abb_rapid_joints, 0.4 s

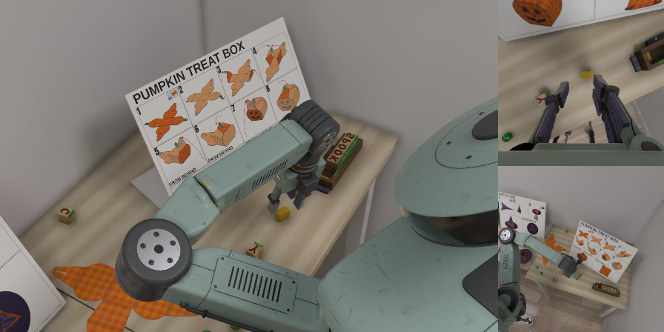R joints -54 108 73 135 80 86 -78, 593 -101 82, 26 -1 -96, -9 -100 -1, 42. Torso joints 571. Base. Camera -75 479 1021, 58 -43 -69, -59 -80 0
MoveAbsJ [-54.3,108.1,72.8,134.5,80.4,86.4,-78.4], vmax, fine, tool0;
g_MoveTo 41.6;
Set_torso [570.6];
Set_base [0.0,0.0,0.0];

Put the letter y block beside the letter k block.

MoveAbsJ [-72.3,104.6,68.7,141.5,78.2,86.3,-88.5], vmax, fine, tool0;
Set_base [-0.1,-0.1,0.0];
